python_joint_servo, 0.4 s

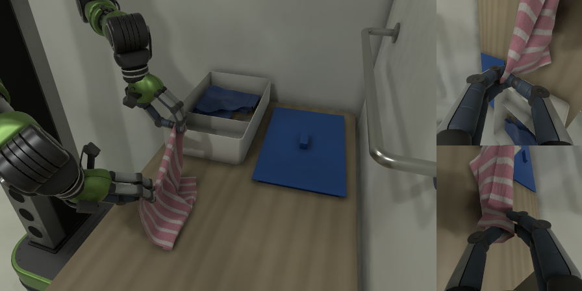R joints 25 -2 86 25 -97 -53, 490 -238 121, 57 62 -54, 68 2 74, 0, tips 0 -1 144, 12 3 146, -12 3 147. L joints -42 0 97 -2 -92 42, 472 -45 160, 71 -3 -71, -71 -3 -71, 0, tips 0 -3 142, 12 -5 147, -12 2 143. Torso joints 717. Base. Camera 785 -626 574, -28 76 -58, 94 34 -1
right.servo_j([0.440, -0.030, 1.508, 0.441, -1.686, -0.922])
right.gripper.move(0.000)
right.move_thumb(0.000, -0.001, 0.144)
right.move_index(0.012, 0.003, 0.146)
right.move_middle(-0.012, 0.003, 0.147)
left.servo_j([-0.736, -0.002, 1.696, -0.027, -1.599, 0.729])
left.gripper.move(0.000)
left.move_thumb(0.000, -0.003, 0.142)
left.move_index(0.012, -0.005, 0.147)
left.move_middle(-0.012, 0.002, 0.143)
torso.move(0.717)
base.move(0.000, 0.000, 0.000)

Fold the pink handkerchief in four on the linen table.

right.servo_j([0.479, -0.082, 1.494, 0.424, -1.649, -0.981])
right.move_thumb(0.000, 0.030, 0.121)
right.move_index(0.012, -0.023, 0.130)
right.move_middle(-0.012, -0.026, 0.129)
left.servo_j([-0.796, -0.061, 1.677, -0.016, -1.540, 0.790])
left.move_thumb(0.000, -0.029, 0.122)
left.move_index(0.012, 0.023, 0.130)
left.move_middle(-0.012, 0.020, 0.132)
